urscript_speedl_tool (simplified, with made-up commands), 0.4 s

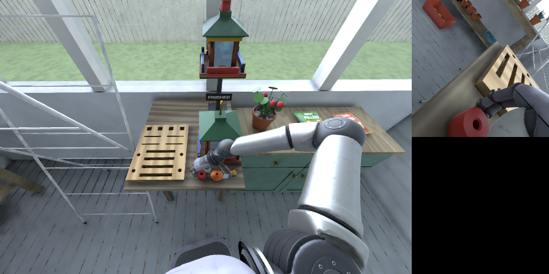R -21 615 289, 0 100 0, -100 0 0, 30, tips 13 16 104, 20 59 105, 5 58 105, -8 34 54. Base. Head -15 51. Camera 1438, 0 78 63, 100 0 0

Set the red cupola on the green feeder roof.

speedl(in_tool([-0.006, -0.002, -0.118, 0.00, 0.00, 0.00]), a=5)
rq_move(209)
set_thumb([0.002, 0.005, -0.001])
set_index([0.000, 0.000, 0.000])
set_middle([0.000, -0.004, 0.001])
set_ring([0.000, 0.000, -0.006])
set_base([0.000, 0.000, 0.000])
set_head([0.00, 0.00])
